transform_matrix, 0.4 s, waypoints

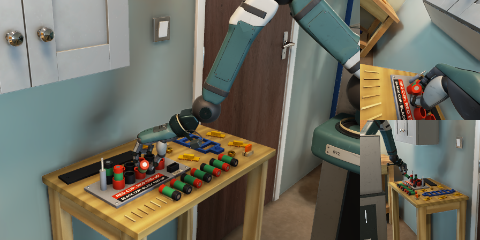R 387 -461 97, 9 -27 -96, 63 -73 27, 11, tips 15 29 124, 16 64 125, 7 45 63. Base. Camera 1113 300 628, -70 -61 -35, -66 75 2
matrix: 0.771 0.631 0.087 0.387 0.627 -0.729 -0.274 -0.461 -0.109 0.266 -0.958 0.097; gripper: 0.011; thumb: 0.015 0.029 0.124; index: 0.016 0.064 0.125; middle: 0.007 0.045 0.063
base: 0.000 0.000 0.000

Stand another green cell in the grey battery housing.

matrix: 0.916 0.192 0.353 0.381 0.261 -0.952 -0.160 -0.514 0.305 0.239 -0.922 0.104; gripper: 0.000; thumb: 0.017 0.043 0.120; index: 0.017 0.051 0.121
